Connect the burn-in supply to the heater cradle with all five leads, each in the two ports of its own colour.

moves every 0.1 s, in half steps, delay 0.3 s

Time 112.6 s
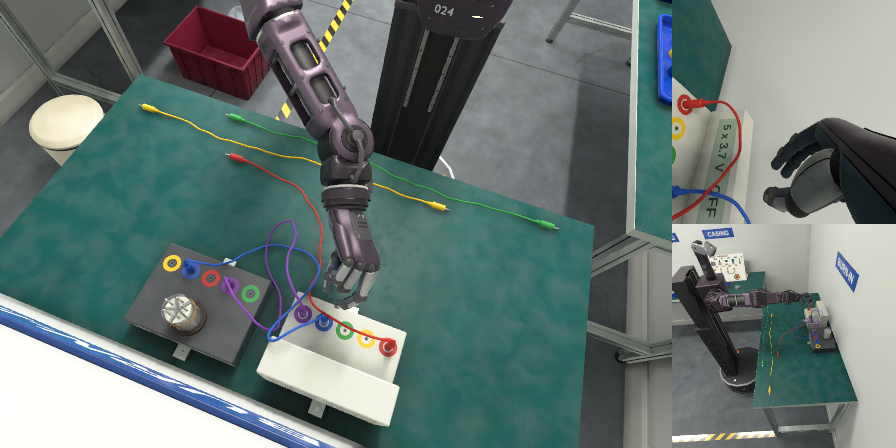C564 R507628288458568439561471426017t512525605i520554605m506554605r492534555l482533550e480575384

hold
hold
hold
R490500521497502499500
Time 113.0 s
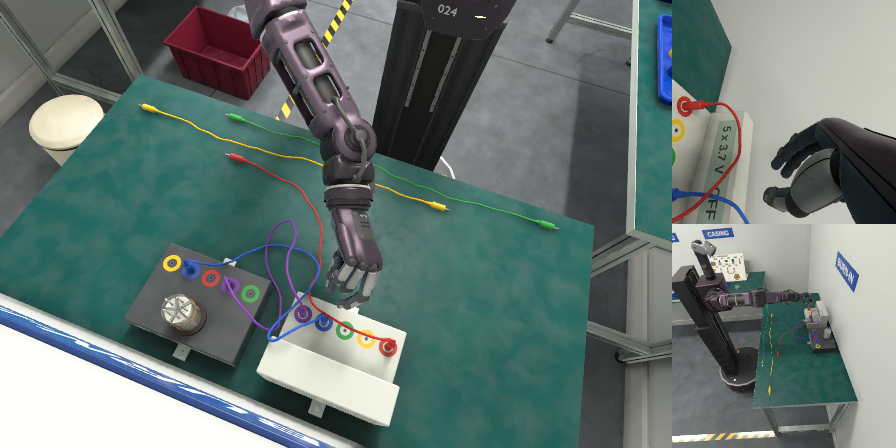C564 R507628288458568439560471426017t512525605i520554605m506554605r492534555l482533550e480575384

R474504542496506497500
R458506568490514494500
R448508584487520491500
R440510599482524487500e429540581
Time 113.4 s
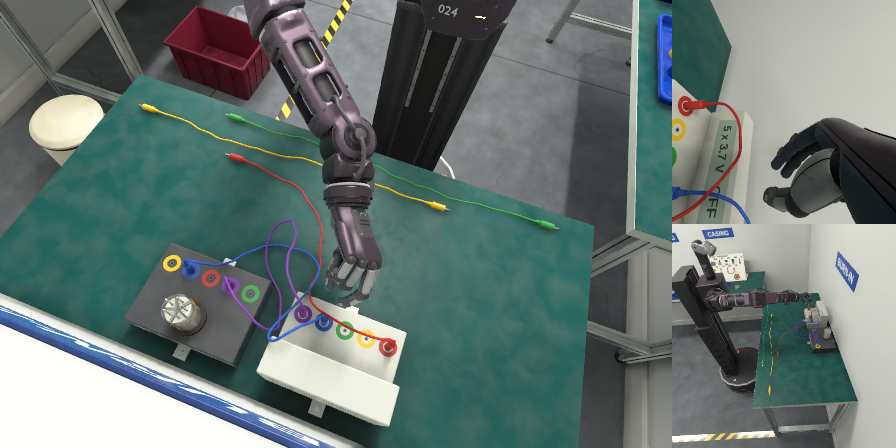C564 R506628290458567439560470426017t512525605i520554605m506554605r492534555l482533550e479575385

R433510608482526482500e431538593
R430510614485528479500e434532605
R426510616490528476500
R427510613497528472500
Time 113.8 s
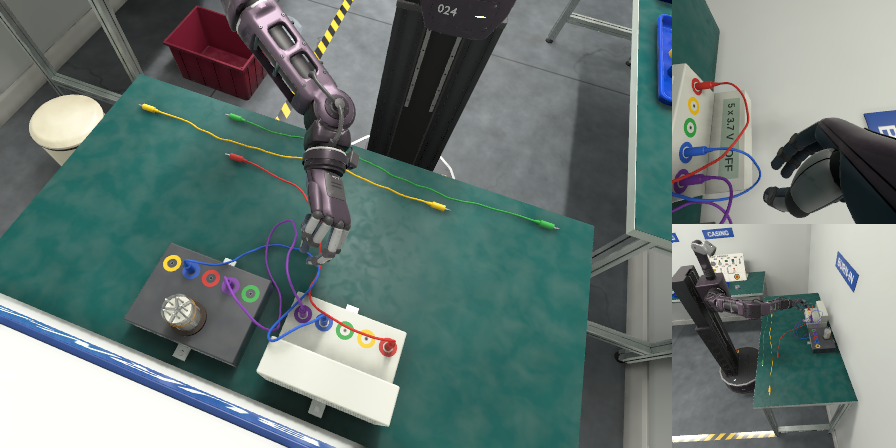C564 R495629306455565439547459422017t512525605i520554605m506554605r492534555l482533550e467581397

R425510614503526470500
R425510614512526465500
R424510612520526463500
R423510610528526461500
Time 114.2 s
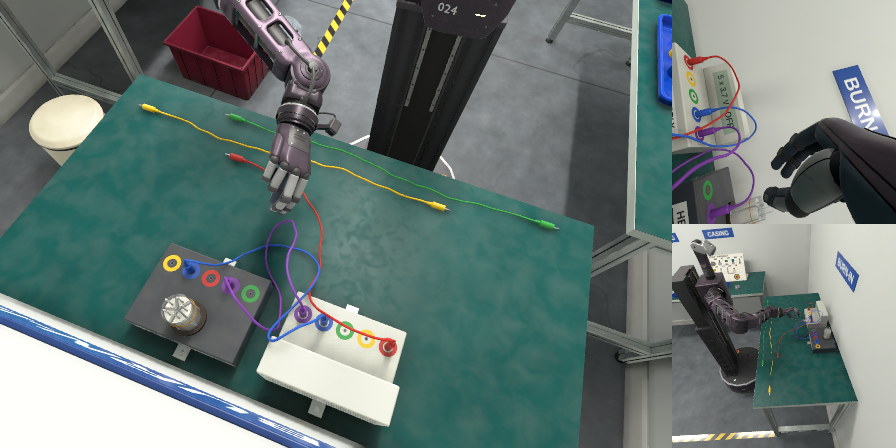C564 R481631328455569443525449418017t512525605i520554605m506554605r492534555l482533550e455587417

R424514608534528461500
R427528604541528457500
R431548595545528457500e515522578
R440574582548528458500e509520545
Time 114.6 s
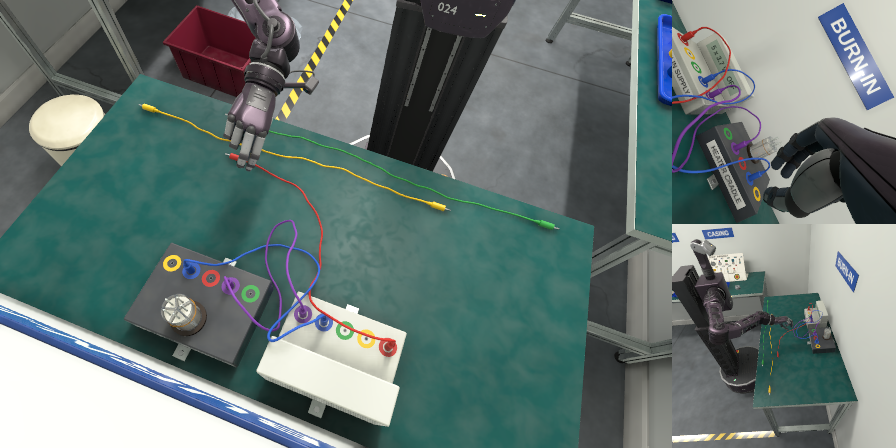C564 R467634350466585460499457410017t512525605i520554605m506554605r492534555l482533550e451589443

R449590568545526464500
R461590556530518476500
R471582544
R482562531504502498500
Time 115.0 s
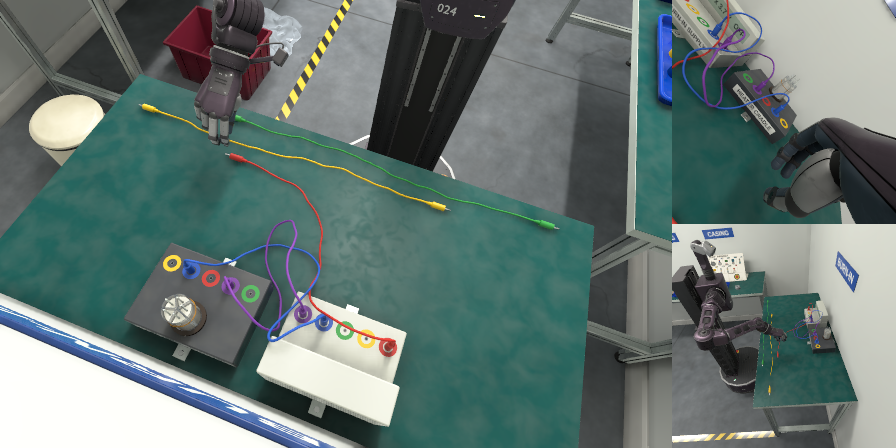C564 R453647370490599495472492404017t512525605i520554605m506554605r492534555l482533550e453593460

R488546522
R495524512
hold
hold
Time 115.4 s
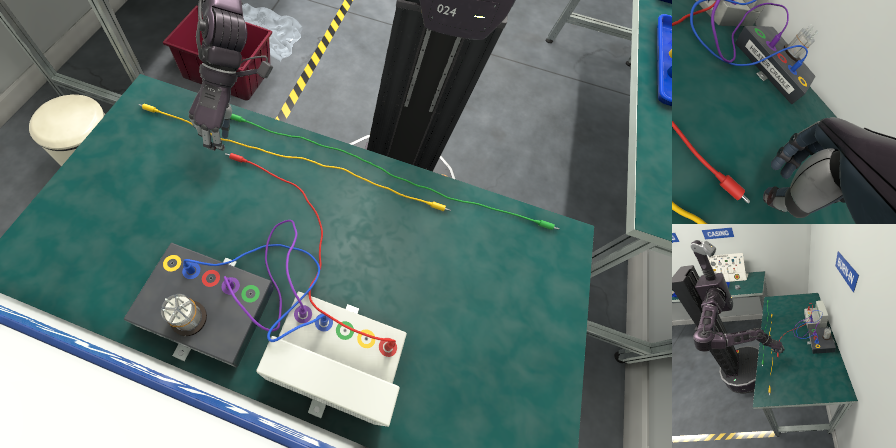C564 R449659377494600502468500405017t512525605i520554605m506554605r492534555l482533550e454593461

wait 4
R503500496
hold
hold
hold
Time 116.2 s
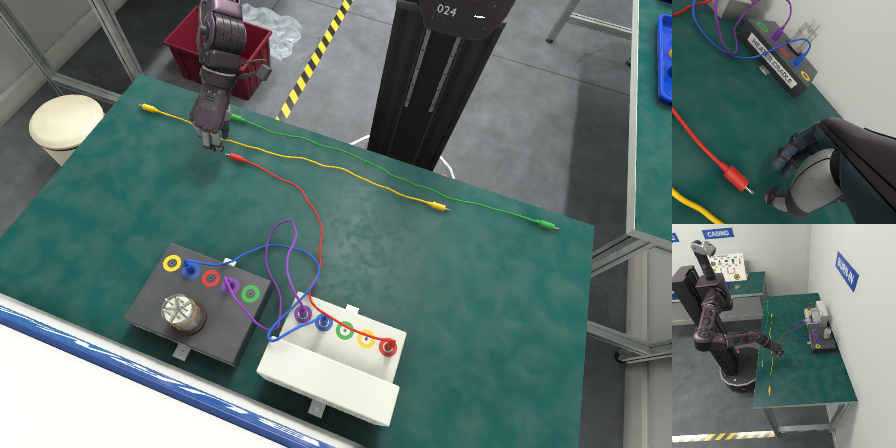C564 R448662378494600502468500405017t512525605i520554605m506554605r492534555l482533550e454594462

R508504498500502500500
R516512496
R525520496500502500500
R529526495500502500500
R526530494500504500500
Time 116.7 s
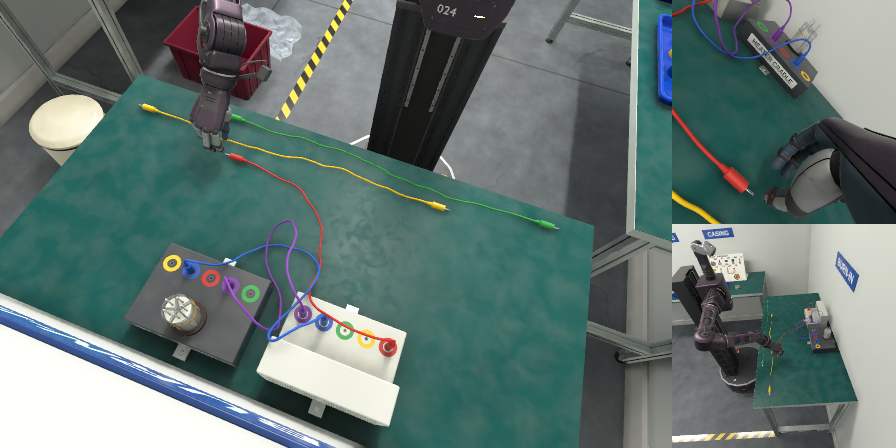C564 R449662377494600502468500405017t512525605i520554605m506554605r492534555l482533550e454594461

R522534495
R513534498
R506530499
R502522499
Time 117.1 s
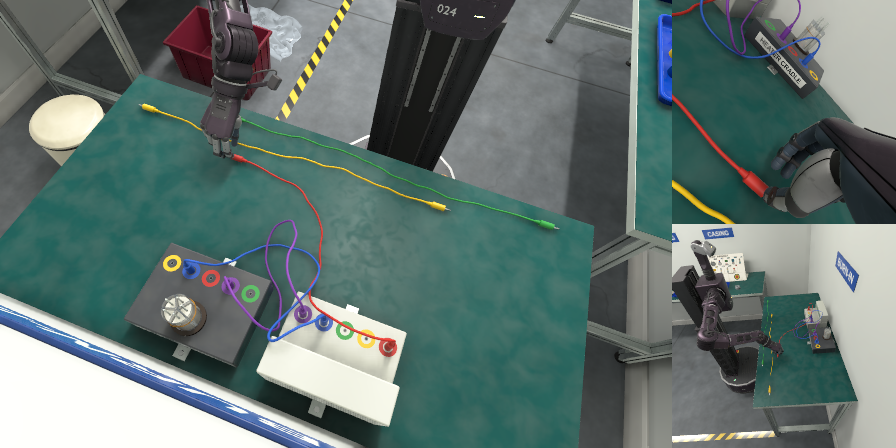C564 R454667376494600502466500406017t512525605i520554605m506554605r492534555l482533550e453593456

R502514499
R502508499
hold
hold
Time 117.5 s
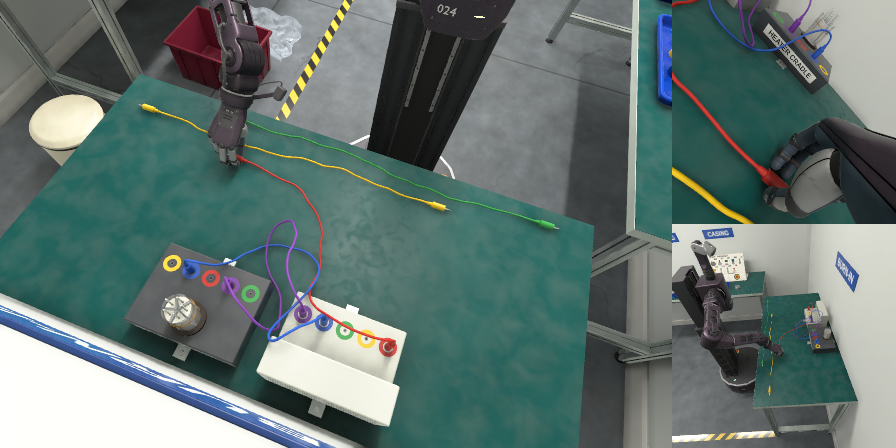C564 R455672376494600502465500406017t512525605i520554605m506554605r492534555l482533550e452593453

hold
Rt501506500i500495500m500495500
hold
Ri500495500m500495500
Rt501508499i500494500m500495500
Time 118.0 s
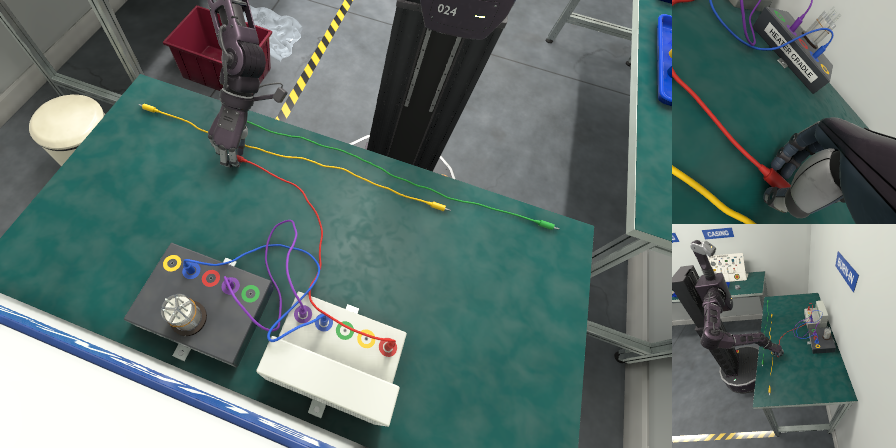C564 R455673376494600502465500406016t512525605i520554605m506554605r492534555l482533550e452593453

Rt501505499i500499500m500499500
Rt502514496i499495498m499496498r500500499
R500506500t503523491i498492496m499492495r500500497l501500498
Rt504528488i497489495m499489494
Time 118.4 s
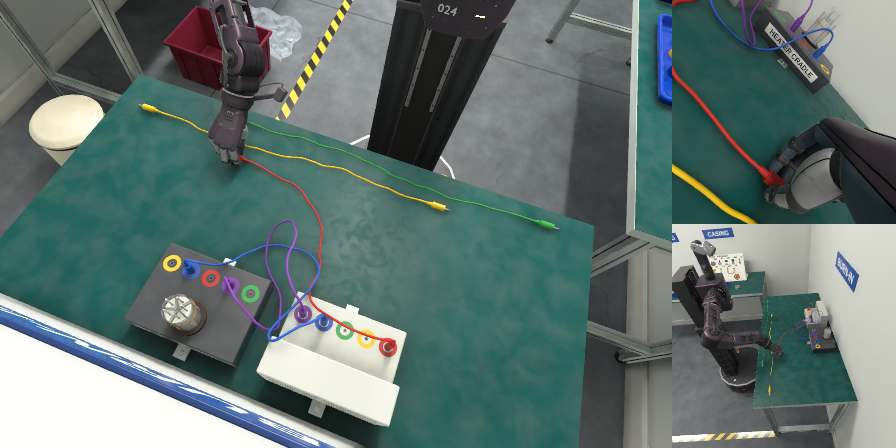C564 R455673376494600502465500406010t512526606i521549606m506549606r492534555l482533550e452593453

hold
Ri498488495r500500498l501500498
Rm499489494r500500498
Rr500500498l500500498
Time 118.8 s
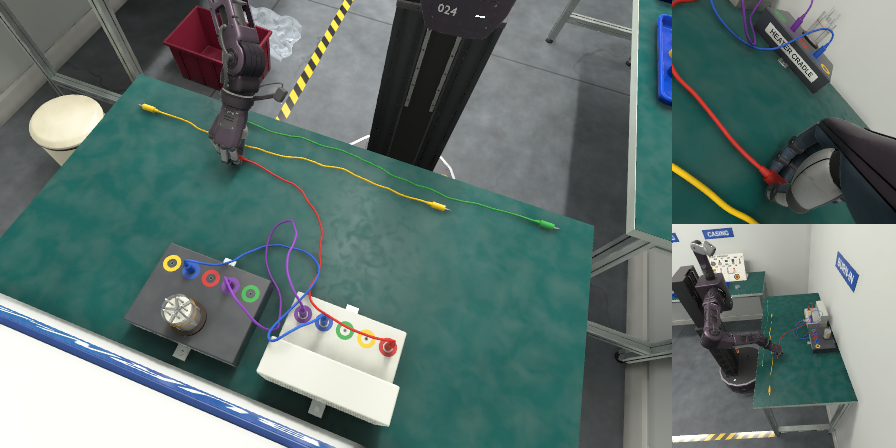C564 R455673376494600502465500406007t512529605i520548605m505549605r492534553l482533548e452593453

hold
Rr500500498l500500498
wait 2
Rr500501498l500501499
hold
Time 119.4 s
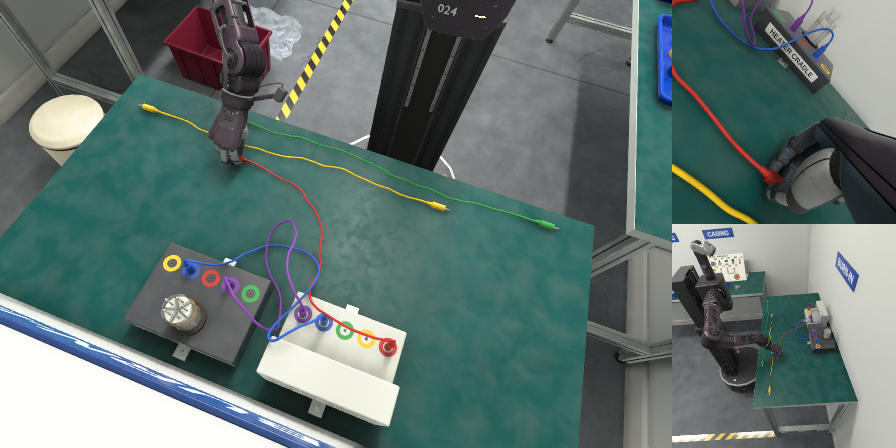C564 R455673376494600502465500406007t512529605i521548605m505549605r492533550l482533545e452593453

R500498500
R500484500
R501462497
R507436496500502500500
R517416494494506496500
R529404492481516489500
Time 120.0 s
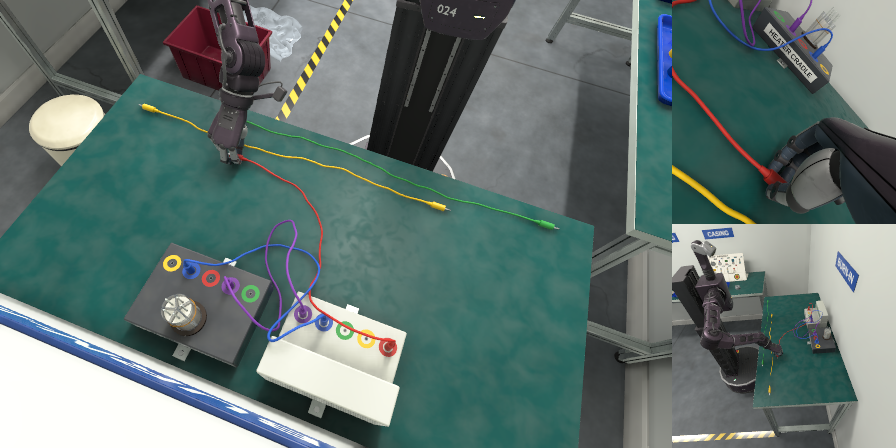C564 R454671376494600502465500406007t512529605i521548605m505549605r492534548l482534544e452593454

R532402479466526481500e506496539
R529410463453536474500
R517426444445540472500
R505442426442542469500
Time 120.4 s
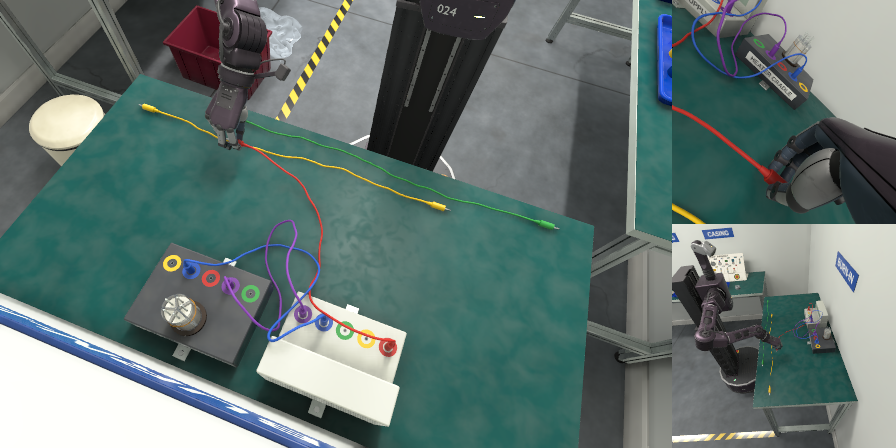C564 R458656375499600495459495409007t512529605i521548605m505549605r492534548l482534544e453593460

R496458412442542469500
R491468406442544469500
R488472405442544469500
R488474405442546469500
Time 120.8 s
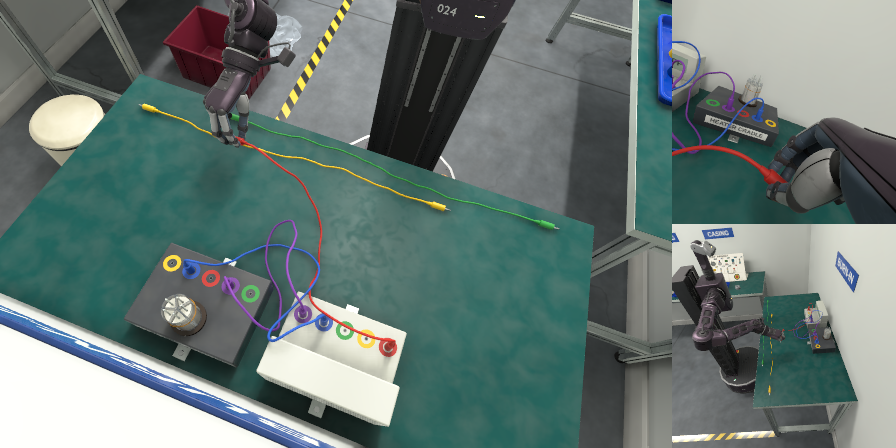C564 R461642363510591459435476428007t512529605i521548605m505549605r492534548l482534544e454593462

R490474404442544469500
R491474402439544468500
R493476407443540471500e514544399
R495480420452536475500e520578425
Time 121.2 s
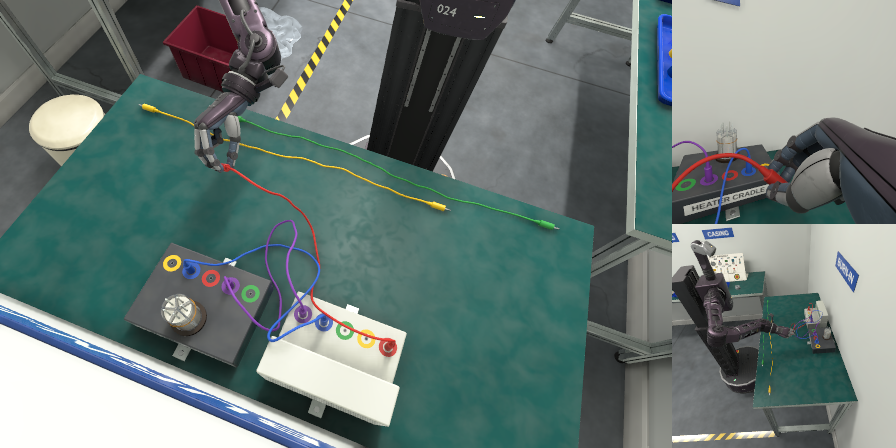C564 R458636344510567426413470461007t512529605i521548605m505549605r492534548l482534544e451591446

R494484431458532479500i496487495r500501499l500501499e528602444
R494492434460530478500e543624447
R495506428455532478500e568648439
R494524425454534476500e598660433
